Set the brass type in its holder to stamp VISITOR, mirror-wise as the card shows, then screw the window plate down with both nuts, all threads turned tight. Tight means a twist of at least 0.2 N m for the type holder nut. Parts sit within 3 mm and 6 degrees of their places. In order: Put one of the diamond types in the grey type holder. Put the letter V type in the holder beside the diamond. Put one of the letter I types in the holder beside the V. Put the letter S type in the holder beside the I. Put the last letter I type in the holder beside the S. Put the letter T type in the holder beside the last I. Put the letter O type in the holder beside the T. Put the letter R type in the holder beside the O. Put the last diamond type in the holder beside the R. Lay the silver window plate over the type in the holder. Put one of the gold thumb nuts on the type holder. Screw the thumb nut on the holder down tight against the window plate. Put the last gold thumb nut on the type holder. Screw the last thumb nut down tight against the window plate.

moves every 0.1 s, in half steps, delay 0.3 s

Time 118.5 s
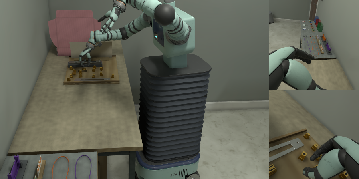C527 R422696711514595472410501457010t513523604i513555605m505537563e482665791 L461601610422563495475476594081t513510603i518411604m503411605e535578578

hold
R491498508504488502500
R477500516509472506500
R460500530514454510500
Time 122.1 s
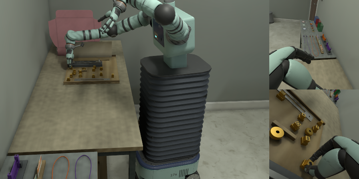C527 R394707731500600501491501400002t513529604i513550605m505537556e463653768 L461601610422563495475476594081t513510603i518411604m503411605e535578578

Rm500500498
hold
hold
Rt501506498i501495498
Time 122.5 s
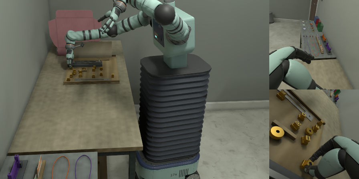C527 R394707731500600501491501400002t513528604i513549605m505537554e463653768 L461601610422563495475476594081t513510603i518411604m503411605e535578578

Rt500501500i500499500m500500501
R503494501t500499500i500501500
R503490501t500498500i500501500
R504482500t500498500i500502500
R504470500t500498500
R503452498
R503434498i499501500m500500502
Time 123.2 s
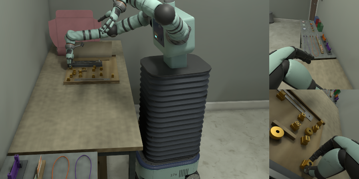C527 R394707731500600501491501400004t512527605i513551606m506537554e463653768 L461601610422563495475476594081t513510603i518411604m503411605e535578578

R503428501m500498504
R503430501m500499506
R503444498
R503464501m500501503
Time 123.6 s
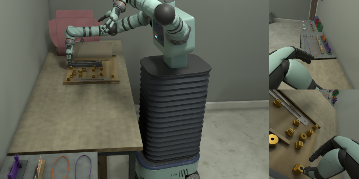C527 R394697731500600501491501400007t512525605i513553606m506537555e463650772 L461601610422563495475476594081t513510603i518411604m503411605e535578578

R503482501m500500502
R503492501m500500502
hold
hold
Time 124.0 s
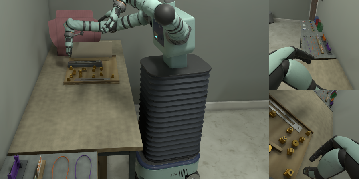C527 R394686731500600501491501400007t512525605i513553606m506536560e462646775 L461601610422563495475476594081t513510603i518411604m503411605e535578578

hold
R508496505500504500500
R515496517499510498500
R524494527496516498500
R535488534496522498500e536526551
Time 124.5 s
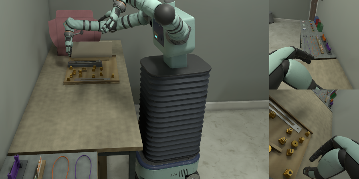C527 R394685731500600501491501400007t512525605i513553606m506536562e462646775 L461601610422563495475476594081t513510603i518411604m503411605e535578578

R549482540498528497500e546530559
R560474543498530497500e557524569
R571468543497530499500e565516575
R583462538498530501500e571508576
